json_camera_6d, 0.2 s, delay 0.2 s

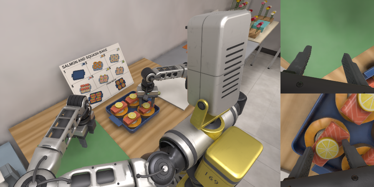R 36 65 981, -3 76 66, -100 3 -8, 58. L -227 193 735, -3 76 65, 18 -64 75, 62. Base. Camera 755, 3 -76 -65
{"right": {"position": [0.036, 0.065, 0.981], "rotation": [0.078, 0.655, -0.752, -0.997, 0.032, -0.076], "gripper": 0.058}, "left": {"position": [-0.227, 0.193, 0.735], "rotation": [-0.983, -0.138, 0.118, 0.180, -0.640, 0.747], "gripper": 0.062}, "base": [0.000, 0.000, 0.000]}

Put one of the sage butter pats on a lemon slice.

{"right": {"position": [0.040, 0.043, 0.976], "rotation": [0.088, 0.654, -0.751, -0.996, 0.039, -0.082], "gripper": 0.058}, "left": {"position": [-0.227, 0.193, 0.735], "rotation": [-0.983, -0.138, 0.118, 0.180, -0.640, 0.747], "gripper": 0.062}, "base": [0.000, 0.000, 0.000]}
